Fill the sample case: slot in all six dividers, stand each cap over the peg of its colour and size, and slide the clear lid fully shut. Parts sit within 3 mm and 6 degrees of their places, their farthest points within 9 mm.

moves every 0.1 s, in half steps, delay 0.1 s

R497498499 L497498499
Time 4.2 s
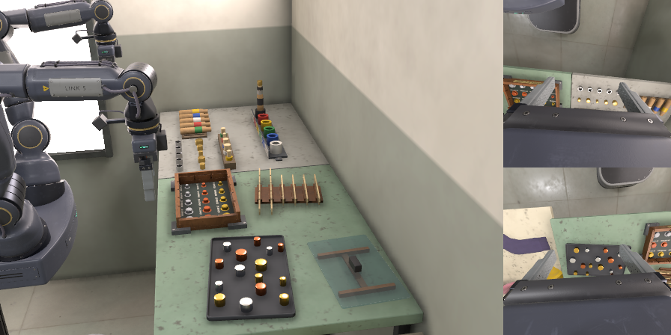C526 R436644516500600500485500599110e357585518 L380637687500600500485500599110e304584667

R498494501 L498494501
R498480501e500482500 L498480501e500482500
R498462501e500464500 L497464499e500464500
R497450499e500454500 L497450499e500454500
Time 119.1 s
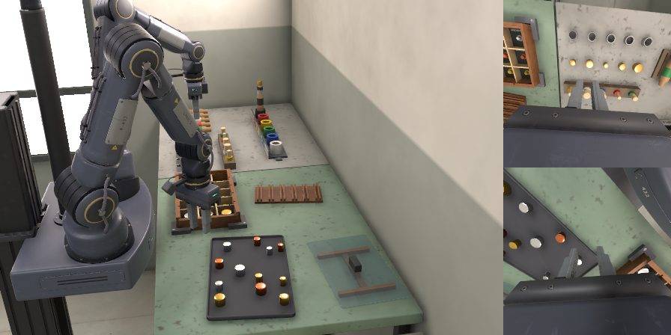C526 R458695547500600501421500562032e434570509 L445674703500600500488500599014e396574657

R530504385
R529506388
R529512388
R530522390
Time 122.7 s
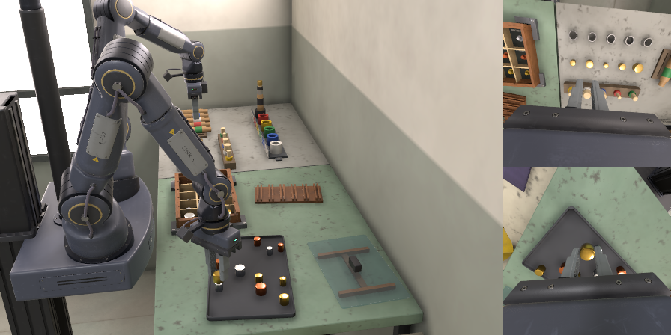C526 R470698515501600500421501562025e434573497 L445673703500600500488500599014e396574657

R498490615
R498496615
R498498615
R498500615
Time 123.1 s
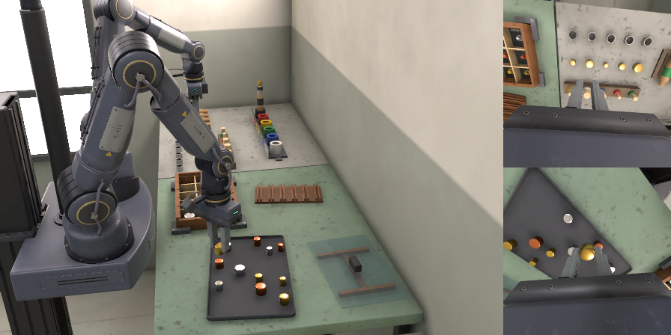C526 R470697537500600499421501562025e439573507 L445674703500600500488500599014e396574657

R496500615
R498498617
R498498615
R498498615
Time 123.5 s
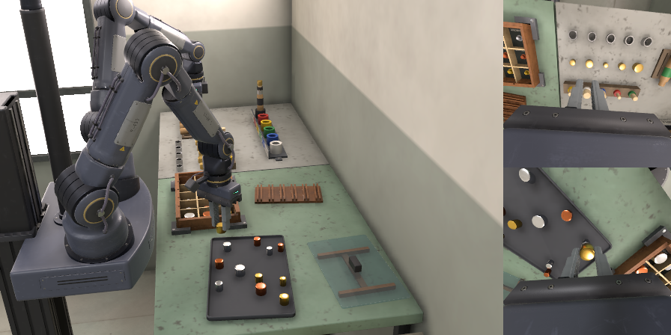C526 R470696565500600499421501562025e445576527 L445674703500600500488500599014e396574657

R497498613
R499498612
R500500614
R498500615
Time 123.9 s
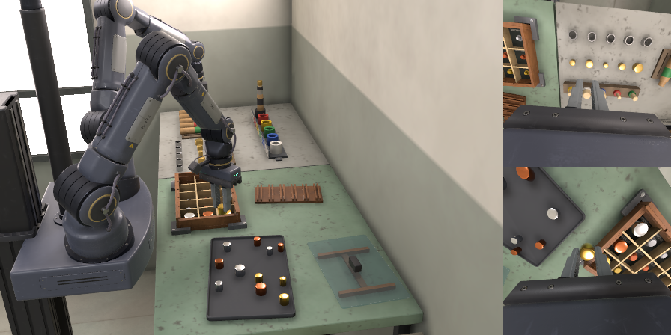C526 R470696589500600499421500562025e447582543 L445674703500600500488500599014e396574657

R499504606
R499508591
R498514567
R498520539
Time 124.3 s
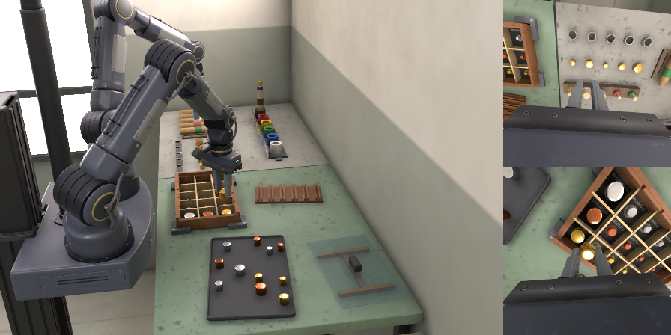C526 R470698608500600499421500562025e447588553 L445674703500600500488500599014e396574657

R498516516
R499508503
hold
hold
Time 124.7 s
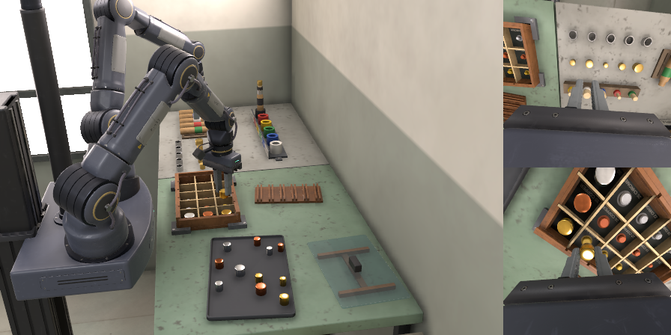C526 R470701614500600500421500562025e448591558 L445674703500600500488500599014e396574657

hold
R499512496
R499528496
R499540496
R499540496
